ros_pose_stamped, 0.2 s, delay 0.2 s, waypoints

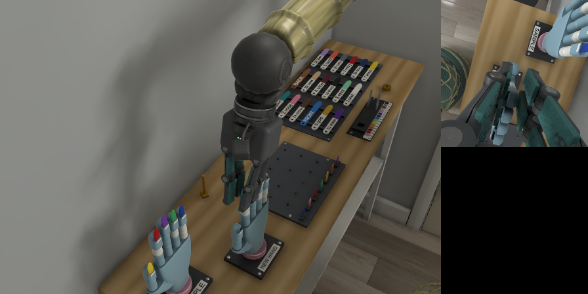R 467 419 216, -5 23 -97, 97 22 0, 17. Camera 107 793 791, 55 -50 -67, -70 -72 -3
pose: {position: {x: 0.4670, y: 0.4190, z: 0.2155}, orientation: {x: -0.618, y: -0.777, z: -0.074, w: 0.092}}
gripper: {position: 0.0171}

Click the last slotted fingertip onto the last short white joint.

pose: {position: {x: 0.4677, y: 0.4186, z: 0.1994}, orientation: {x: -0.615, y: -0.780, z: -0.072, w: 0.092}}
gripper: {position: 0.0002}
